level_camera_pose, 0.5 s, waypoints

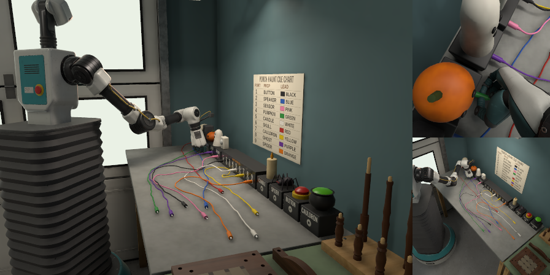R -24 404 1708, 9 79 61, 24 57 -78, 1, tips 17 35 106, 19 56 108, 6 45 62, -10 43 55, -22 42 51. Base. Camera 419, 0 19 98, 100 2 0
R494601677509579561524557422001t500500500i500500500m500500500r500500500l500500500 B500500500

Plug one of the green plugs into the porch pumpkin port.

R495601678510579560522557421000t505525484i505478483m500500501r500499500l501499501
